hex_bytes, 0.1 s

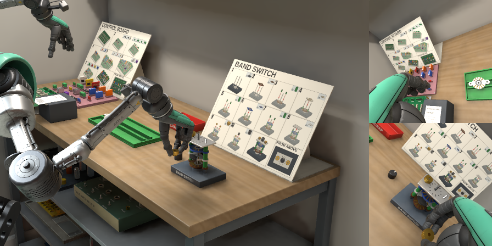R -24 560 1319, 0 100 0, 70 0 71, 13, tips 15 34 124, 23 61 125, 5 62 124, -10 43 56, -22 42 51. L -422 397 1798, 0 100 0, -39 0 -92, 96, tips 15 12 123, 21 -106 124, 4 -106 125, -13 -107 122, -28 -104 102. Base. Camera 1525, 0 34 94, 100 -1 0

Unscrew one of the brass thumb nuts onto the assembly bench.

8027EE90A80180286CFFF800800800800800800800800800800800800800800800800800800800800800000800800800800800800800800800800800800800800800800800800
